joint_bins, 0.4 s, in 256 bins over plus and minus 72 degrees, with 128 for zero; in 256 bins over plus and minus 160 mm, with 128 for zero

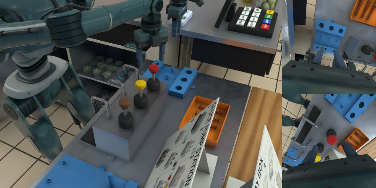R joints 103 -7 -98 69 -75 86 114, 448 111 1057, 1 -1 -100, 63 78 0, 75. L joints 113 65 -110 99 100 -90 -145, 452 354 1062, 0 -1 -100, 3 -100 1, 34. Torso joints 440. Base. Camera 790 -630 1567, -36 69 -63, 89 45 -1

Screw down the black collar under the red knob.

138 150 134 164 134 131 142 174 128 128 128 128 128 128 128 79 128 128 128 128
